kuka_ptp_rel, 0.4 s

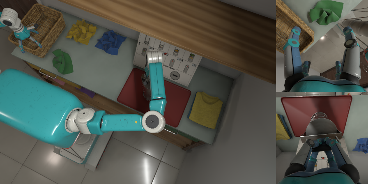R joints 70 92 -55 101 103 -98 -15, 416 -460 280, 0 -1 -100, 74 68 0, 0, tips 0 -4 123, 5 0 123, 0 4 122, -6 0 124. L joints 65 77 -36 128 -74 106 -22, 339 298 275, -1 0 -100, 0 -100 0, 126, tips 0 73 123, 73 0 123, 0 -73 123, -73 0 123. Torso joints 451. Base. Camera -44 -583 1330, 31 14 -94, 40 -92 0

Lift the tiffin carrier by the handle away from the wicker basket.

R: PTP_REL {A1 -2.83, A2 3.88, A3 0.18, A4 -4.60, A5 0.10, A6 0.95, A7 -8.63}
R: SET_thumb({thumb_x 0.0, thumb_y 0.4, thumb_z -1.3})
R: SET_middle({middle_x 0.0, middle_y -0.4, middle_z 1.2})
